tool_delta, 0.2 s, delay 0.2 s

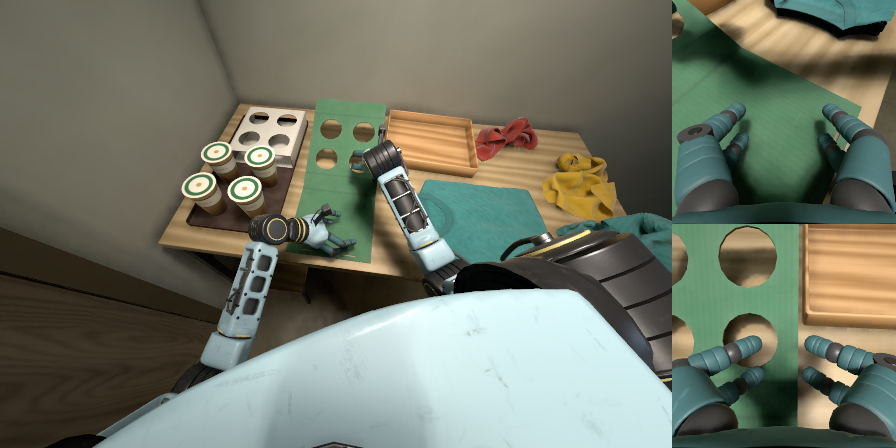R 121 518 520, 9 72 69, 99 0 -14, 37, tips 19 -27 112, 19 26 111, -19 26 111, -19 -28 113. L 12 559 296, 70 64 32, 41 0 -91, 79, tips 19 48 131, 19 -48 131, -19 -49 130, -19 48 130. Base. Camera 1388, 0 87 50, 100 0 0

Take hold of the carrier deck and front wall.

R501500499500500500507t500496502i500505503m500504503r500498501 L492500506500499500501t500500500i500500500m500501501r500497502 B500500500
